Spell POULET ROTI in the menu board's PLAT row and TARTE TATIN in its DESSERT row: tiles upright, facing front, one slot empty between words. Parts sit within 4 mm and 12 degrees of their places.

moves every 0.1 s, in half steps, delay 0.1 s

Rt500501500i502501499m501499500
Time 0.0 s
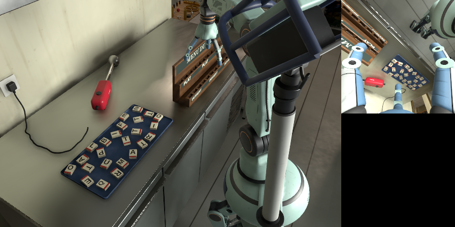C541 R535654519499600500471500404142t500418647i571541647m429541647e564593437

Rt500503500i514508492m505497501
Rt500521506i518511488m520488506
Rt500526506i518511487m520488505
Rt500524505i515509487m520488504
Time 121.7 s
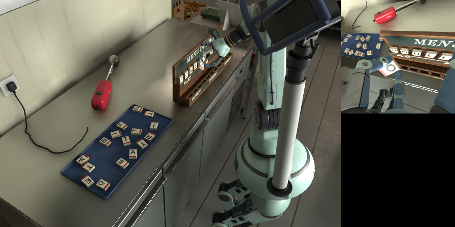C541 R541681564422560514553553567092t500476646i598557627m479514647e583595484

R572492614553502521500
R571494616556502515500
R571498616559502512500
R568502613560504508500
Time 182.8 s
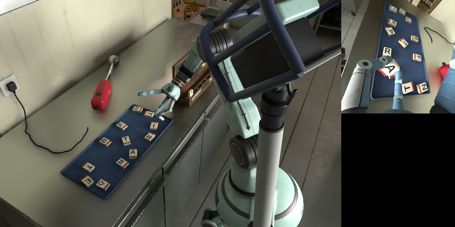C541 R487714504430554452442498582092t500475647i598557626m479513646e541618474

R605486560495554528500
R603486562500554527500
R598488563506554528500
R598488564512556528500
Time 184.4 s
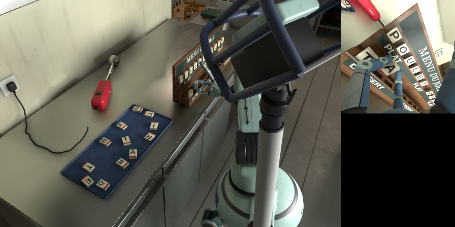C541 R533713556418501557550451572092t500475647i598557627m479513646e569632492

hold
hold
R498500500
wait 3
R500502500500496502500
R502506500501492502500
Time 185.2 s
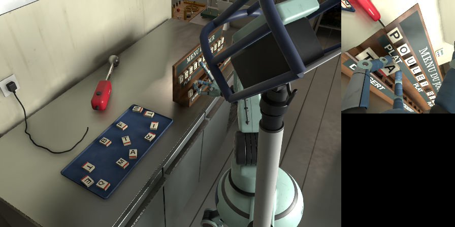C541 R533713556418501557550451572092t500475647i598557627m479513646e570632493

R502514500501490502500
R501518502500492502500
R500522500
R500520500
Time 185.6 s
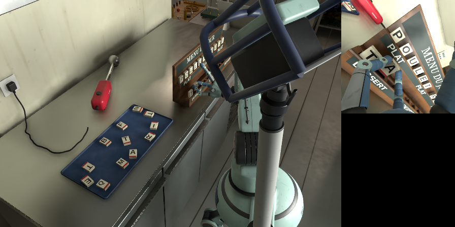C541 R533716556415499552546452575092t500475647i598557627m479513646e571637496

R500516500
R500510500
hold
hold
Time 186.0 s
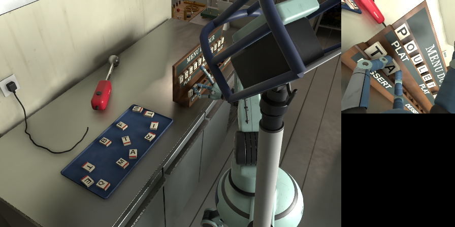C541 R533719556415499552546452575092t500475647i598557627m479513646e571639497

hold
Rt500496500m490506500
Rt500495500m489506500
Rt500494500m490506499
Rt500498500m494503500
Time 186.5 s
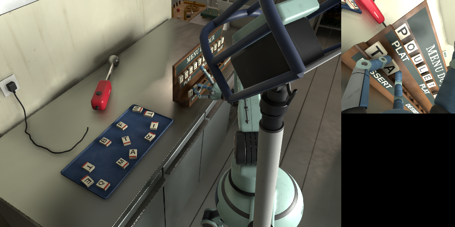C541 R533719556415499552546452575100t500472647i598557627m471518646e571639497

Rt500502500m500499500
Rm503498501
hold
Rt500501500m502499500
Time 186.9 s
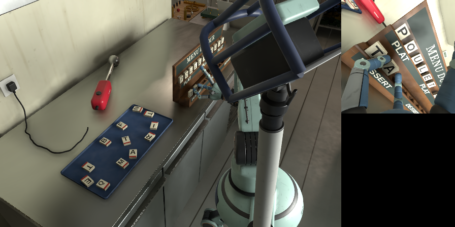C541 R533719556415499552546452575101t500472647i598557627m469518646e571639497

hold
hold
R504498491498500500500m499500500
R509496478492498498500
R506494456483484492500
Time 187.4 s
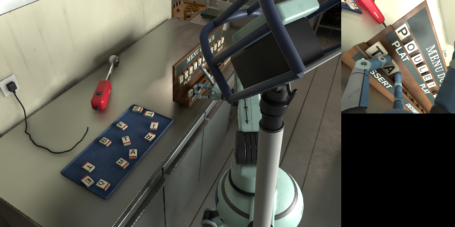C541 R534719555415500552546453575099t500473647i598557627m471517646e572637496

R494490437476468482500
R474488420470454470500
R458490410472446461500
R441492412479440452500
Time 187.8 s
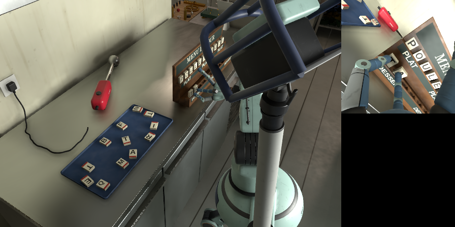C541 R531717540406522528518463591100t500473647i598557627m471517646e570624487

R433494420488436448500
R427496427497436446500
R422498430505438446500
R418498431511440447500
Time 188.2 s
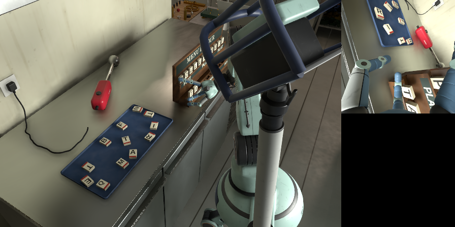C541 R516718521420557485464473590100t500473647i598557627m471517646e555614475

R416500431516440450500
R418504431519442453500
R421508428522444458500
R422510424525446463500
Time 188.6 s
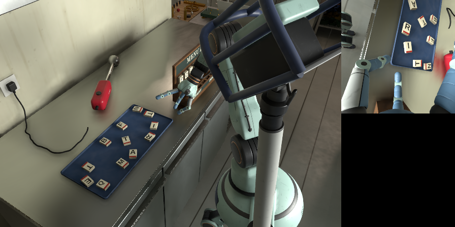C541 R499719506457584467423485562100t500473647i598557627m471517646e539609462

R423512420528446468500
R427516417527446472500
R434522416528448476500
R446524425527452482500
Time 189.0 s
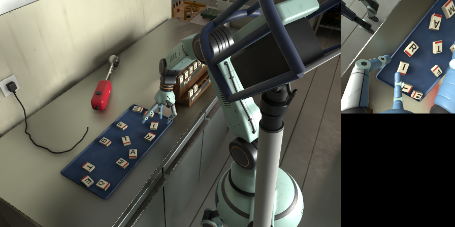C541 R484723488492597476403497524100t500473647i598557627m471517646e528607449

R460522443524462485500
R478520464515474489500
R488518481505486495500
R496510491500494498500
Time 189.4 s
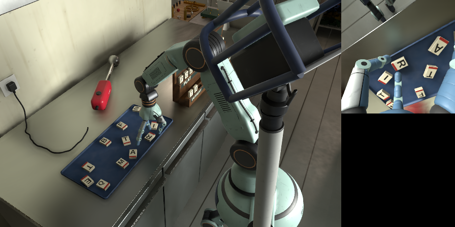C541 R477728478506599490400506499100t500473647i598557627m471517646e523608443

hold
R500502498
hold
hold
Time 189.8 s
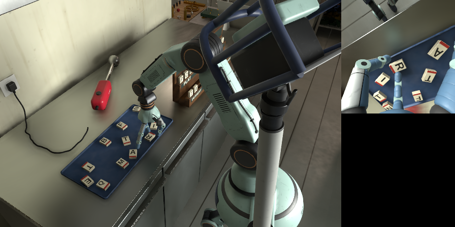C541 R476729477507599490400506497100t500473647i598557627m471517646e522608443

hold
hold
R500508500
R500518500
R500522500
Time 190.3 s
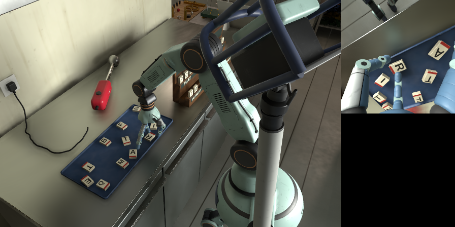C541 R476730477507599490400506498100t500473647i598557627m471517646e522608444

R500520500
R500516498
R498512500
R495506503
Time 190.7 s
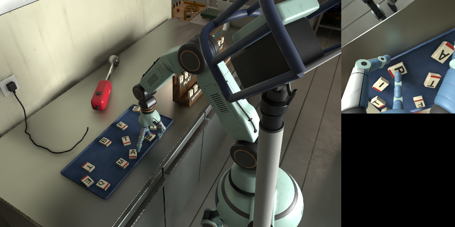C541 R476734477507599490400506498099t500473647i598557627m471517646e520610445

R493502504
R491502504m498502502
R491500504m497503502
R489488504502500500500m496504503
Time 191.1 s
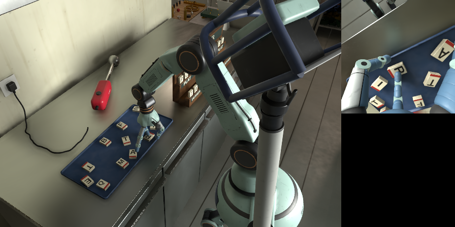C541 R475734478506599491400506498099t500473647i598557627m472516647e519611446

R483478502505500503500m495505502
R478478499511500507500m499501500
R476484498514500510500m501498499
R478492499510500509500m502497498
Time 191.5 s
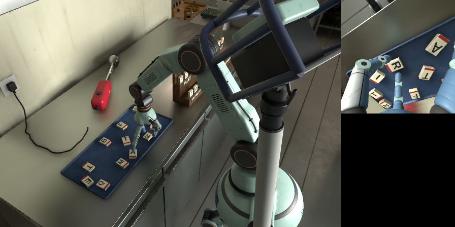C541 R470730478502600498400502498101t500473647i598557627m469519648e520609442

R484496500505500505500m502498499
hold
R498500500502500500500
hold
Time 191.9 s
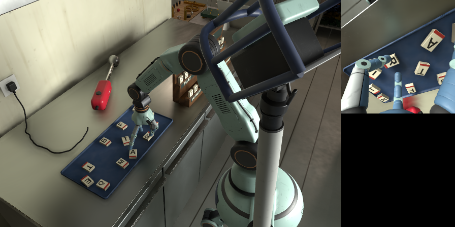C541 R468729478500600500400500498100t500473647i598557627m470517647e520609442

hold
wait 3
R500502500
R498508500
R498518500
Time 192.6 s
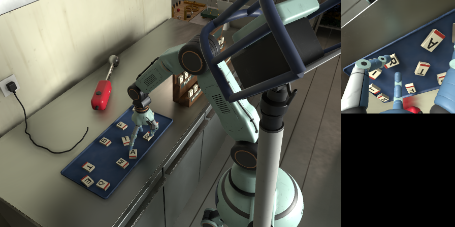C541 R468730478500600501400500498100t500473647i598557627m470517647e520609441

R500524500498498500500
R500526500
R500526500
R500520498
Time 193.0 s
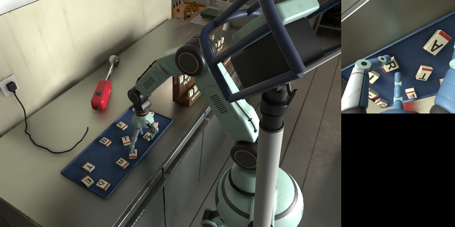C541 R468735478500600500400500497100t500473647i598557627m470517647e518611443

R500512498
R500506500
R500502500
hold
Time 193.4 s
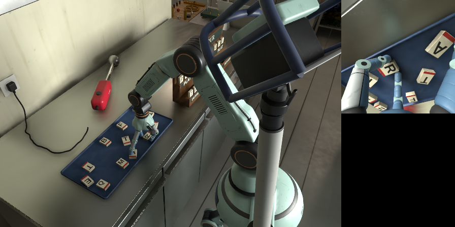C541 R468737478500600500400500497100t500473647i598557627m470517647e516612444

hold
hold
Rt500502500m508495500
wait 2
Rt500501500m504498499
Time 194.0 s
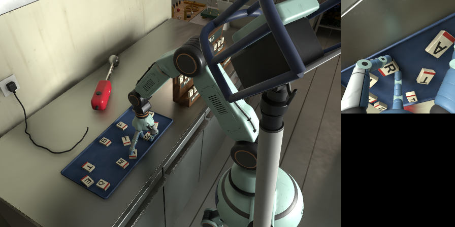C541 R468737478500600500400500497094t500474647i598557627m476514647e517612444

Rt500503499m505497499
Rt500505498m507496498
Rt500507497m507495498
Rt500507497m507493497
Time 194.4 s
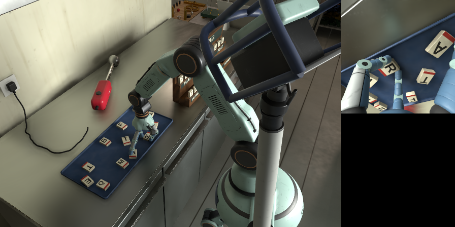C541 R468737478500600500400500497092t500475646i598557627m479514647e517612444

Rt500507497m505492497
Rt500507498m505490496
hold
hold
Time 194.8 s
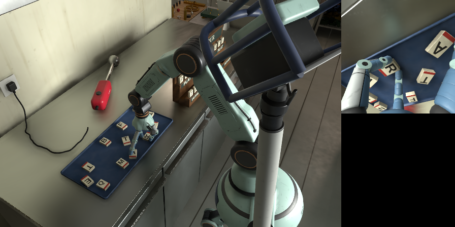C541 R468737478500600500400500497092t500476646i598557627m479514647e517612444

R501488504501502502500
R507476512501506504500
R521466525490518506500
R533458543479532509500
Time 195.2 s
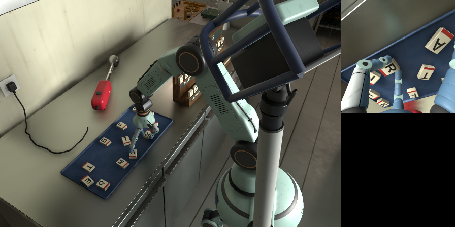C541 R470733480497600498400497504092t500476646i598557627m479513647e520610444

R549454563472544516500
R566454575471550520500
R577458580472550522500
R581462581474550525500
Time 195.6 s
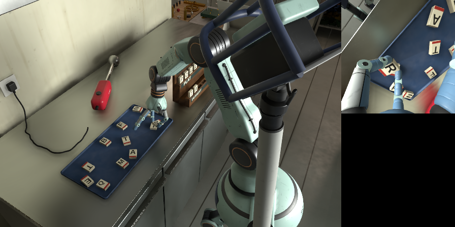C541 R482723495479596481409488539092t500476646i598557626m479513647e531607452

R583466582477550527500
R587468583480552530500
R590472581484550533500
R588474581487548536500
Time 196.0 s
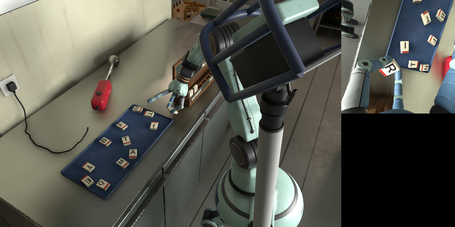C541 R500715513450584480434478572092t500476646i598557626m479513647e544607461

R589476583491548539500
R591478583494548542500
R591482585498548545500
R589484585503546546500
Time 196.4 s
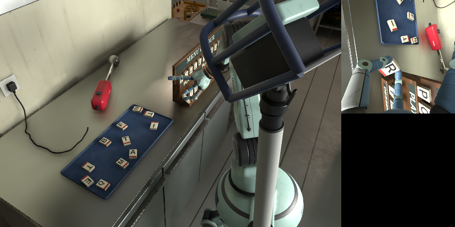C541 R517710529425566496467469589092t500476646i598557626m478513647e554609468

R586488586509546547500
R582494587515546549500
R573502589520548552500
R559510588525548549500
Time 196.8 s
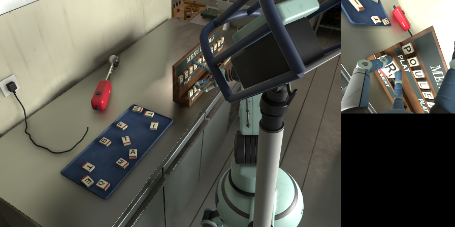C541 R537707552410529533518456588092t500476646i598557626m478513647e572620483

R534522574527544543500
R505530555525536535500
R488530532516522520500
R484524517508508510500
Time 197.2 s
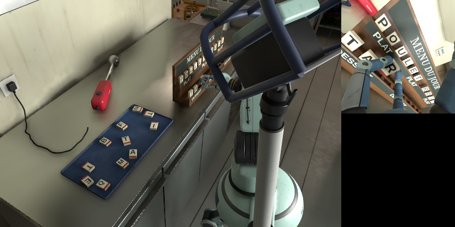C541 R542711565418499557550452572092t500476646i598557627m478513647e575634494

R486514507
R493506502502500500500
R496502499
hold
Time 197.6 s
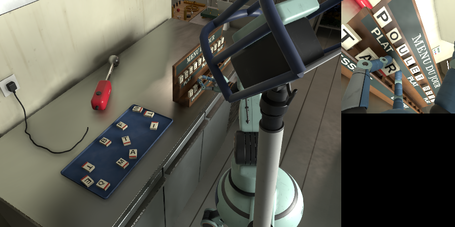C541 R540713566419497558552451570092t500476646i598557626m478513647e574637496

R498500500
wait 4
R498500500
hold
hold
hold
R500504500
R500508500502498499500
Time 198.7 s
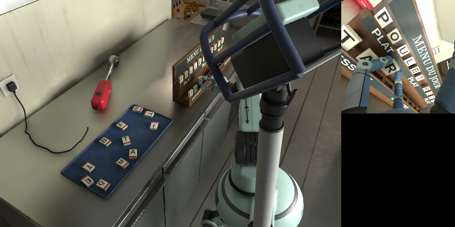C541 R540713566418497558552451570092t500476646i598557626m478513647e574637496

R502514500505496497500
R502518500505496497500
R500522500
R500522500500500498500
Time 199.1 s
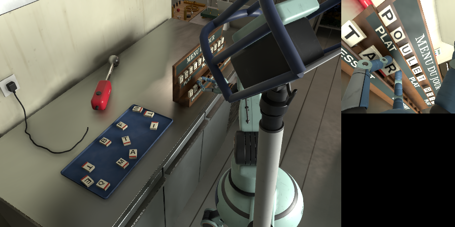C541 R540716566417497556549448570092t500476646i598557626m478513647e575641498

R500516500
R500512498
hold
hold
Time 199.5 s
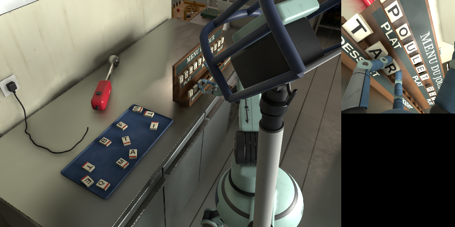C541 R540719566417498556549448570092t500476646i598557627m479514647e575642498

hold
Rt500495501m488507500
Rt500493501m489506499
Rt500491501m490506499
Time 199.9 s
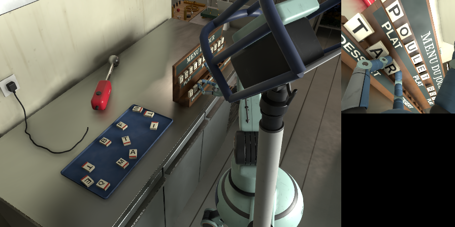C541 R540719566417498556549448570099t500473647i598557627m472517646e575642498

Rt500497500m494504500
Rt500502500m500500501
Rt500507499m502499501
Rt500504499m503498500
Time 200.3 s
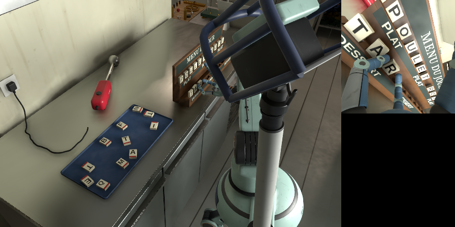C541 R540719566417498556549448570104t500471647i598557627m468520647e575642498

hold
Rt500499500m500499500
hold
hold
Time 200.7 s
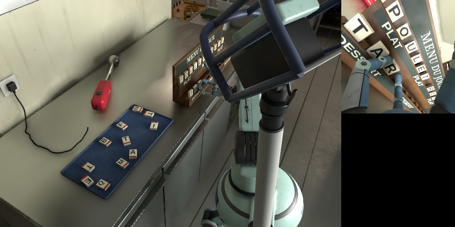C541 R540719566417498556549448570101t500474646i598557627m469518647e575642498

hold
R504498491498502501500
R509496478494502499500
R506492450492490492500
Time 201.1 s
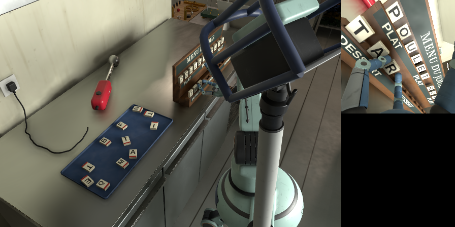C541 R541719564418499557549449571101t500474646i598557627m469518647e575641497

R496492423490476483500
R474490401489464477500
R453490386488454472500
R435492386492448471500
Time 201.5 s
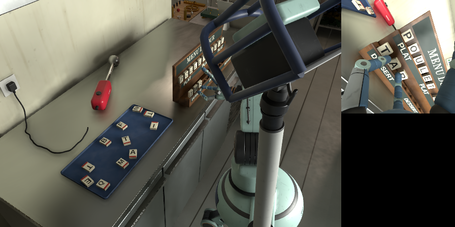C541 R537718547409513540529449581101t500473646i598557627m469518647e576632492

R424494389498442473500
R417496398505438472500
R414498403509434471500
R411500409513430472500
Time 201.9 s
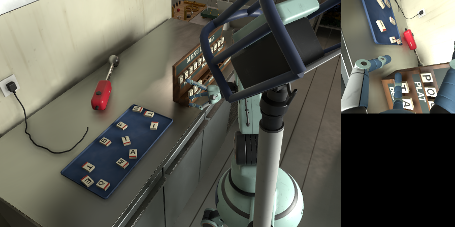C541 R521717523406533501483448583101t500473646i598557627m469518647e567621484

R409500417516430475500
R408500422520430478500
R409500425524430479500
R407500426527428482500
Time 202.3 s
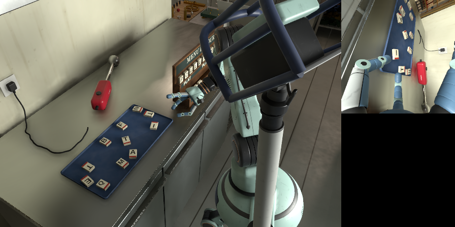C541 R499718501427555459431446549101t500473646i598557627m469518647e546615474

R408502431528430486500
R406504430529430489500
R406502430529432490500
R406504430530436493500
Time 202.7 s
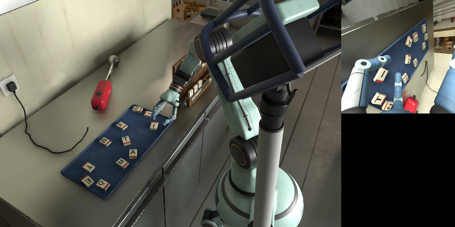C541 R479719486460572443414449495101t500473646i598557627m469518647e531615465

R404504430532436497500
R402504429533436500500
R400506427533436502500
R399508424532438504500
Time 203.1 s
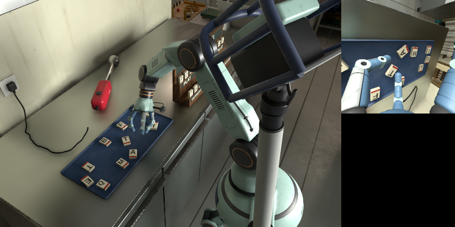C541 R459721470488586450428458444101t500473646i598557627m469518647e517616453

R397508424532440505500
R398510420533442508500
R396512418532444512500
R398514418532444512500
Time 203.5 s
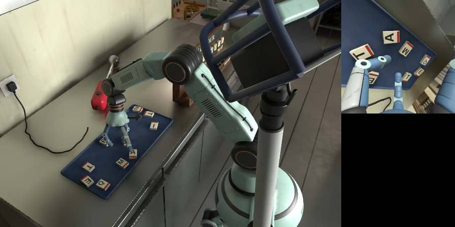C541 R437723454502595470463473411101t500473646i598557627m469518647e505621441

R404516421534446512500
R416518429534450512500
R437518444530458511500
R461516466519472507500
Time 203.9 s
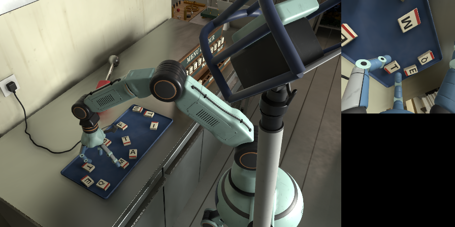C541 R419727439501600495500495400101t500473646i598557627m469518647e496627429

R479516483509486504500
R491512494503494503500
R497506497502498500500
hold
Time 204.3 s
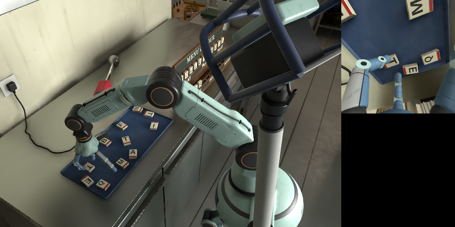C541 R416729437500600500507500400101t500473646i598557626m469518647e494629427

hold
hold
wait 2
R502504500
R502508500
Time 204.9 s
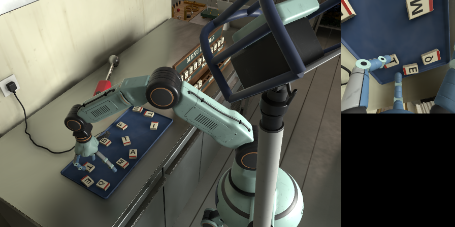C541 R416729437500600500507500400101t500473646i598557627m469518647e494629427

R502516500
R501524502
R501526502
R500526500
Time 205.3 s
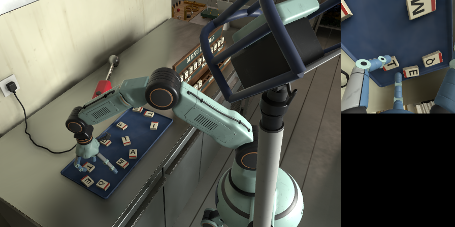C541 R417733437500600500507500400101t500473646i598557627m469518647e492631427

R500520500
R500512500
hold
hold
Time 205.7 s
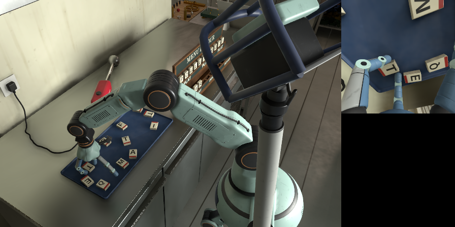C541 R417737437500600500507500400101t500473646i598557627m469518647e491632427

hold
Rt500502500m510494500
hold
Rm508495500
hold
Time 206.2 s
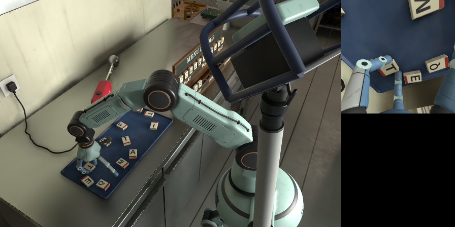C541 R417737437500600500507500400094t500475646i598557627m477514647e491632427

Rt500503500m505497499
Rt500505499m506495498
Rt500506499m507494498
Rt500506498m507493497
